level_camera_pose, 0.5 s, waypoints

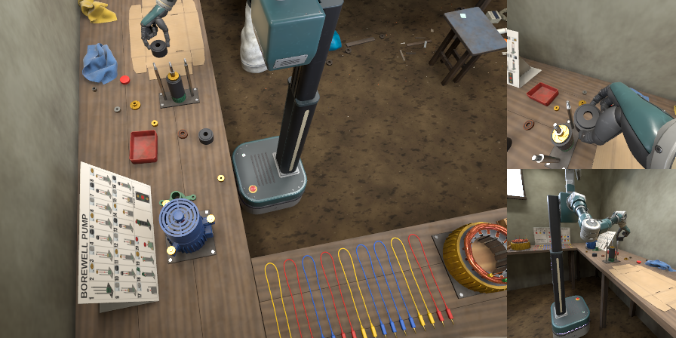R -340 986 987, 10 87 -49, -98 0 -20, 38, tips 14 7 124, 14 76 125, 6 45 63, -10 43 56, -22 42 51. Base. Camera 2036, 2 90 43, 100 -3 0
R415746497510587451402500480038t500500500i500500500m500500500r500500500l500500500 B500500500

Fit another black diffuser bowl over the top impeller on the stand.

R425740497511586451402500479023t501522498i503479495
